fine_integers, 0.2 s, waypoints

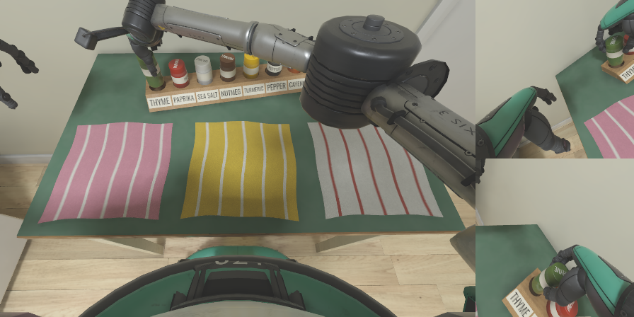R 599 229 106, 12 6 -99, 86 50 14, 37, tips 15 18 125, 24 70 126, 6 69 126, -10 43 56, -22 42 51. L 470 456 158, 1 0 -100, -100 -8 -1, 84, tips 15 3 124, 23 -96 126, 7 -96 125, -10 -40 66, -21 -39 60. Base. Head 0 55. Camera 121 0 483, 47 0 -88, 0 -100 0
59855,22891,10645,15274,26537,1785,3671,1537,1799,12451,2393,7000,12553,631,6941,12585,-1006,4340,5572,-2195,4181,5057,47047,45574,15780,-23024,21230,-83,8374,1468,253,12446,2329,-9624,12568,663,-9617,12524,-977,-4045,6623,-2104,-3880,5973,0,0,0,-1,9612

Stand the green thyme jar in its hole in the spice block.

59795,22844,10185,15307,26519,1765,2194,1697,3925,12032,2255,6084,12346,586,5927,12203,-1045,4297,5576,-2139,4142,5088,47033,45561,15791,-23022,21230,-83,8365,1475,253,12449,2324,-9619,12571,659,-9636,12524,-981,-4053,6629,-2122,-3925,5944,18,1,0,-1,9604
